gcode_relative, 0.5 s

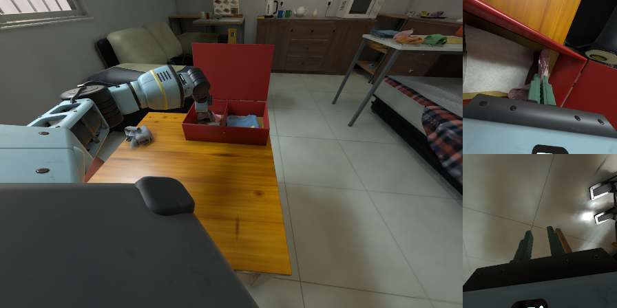R 427 -269 487, 2 7 -100, -96 27 0, 30. L 593 669 632, 29 45 -84, 52 67 54, 3. Base. Head 50 45. Camera 259 62 1015, 45 54 -71, 77 -64 0

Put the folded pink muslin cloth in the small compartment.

T2 G91 G1 X-5.0 Y-5.5 Z-3.4 A-0.4 B0.2 C0.8 S0.6
